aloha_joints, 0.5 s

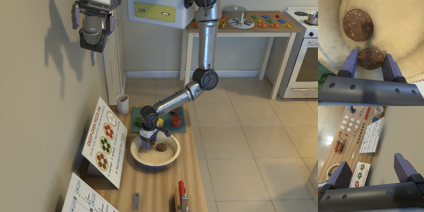R joints 64 -11 -21 95 16 -110 -18, 609 22 727, 64 31 -70, 69 -63 35, 94. L joints 11 12 -47 74 17 -74 121, 368 96 53, 0 1 -100, 98 -18 0, 54. Torso joints 747. Base. Camera 1296 525 1044, -74 -30 -60, -39 92 1
[0.199, 0.209, -0.828, 1.293, 0.295, -1.292, 2.115, 0.58, 1.109, -0.194, -0.375, 1.653, 0.276, -1.925, -0.312, 1.00, 0.747, 0.000, 0.000, 0.000]

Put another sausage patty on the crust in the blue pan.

[0.218, 0.181, -0.847, 1.165, 0.304, -1.193, 2.100, 0.65, 1.109, -0.194, -0.375, 1.652, 0.276, -1.925, -0.312, 1.00, 0.747, 0.000, 0.000, 0.000]
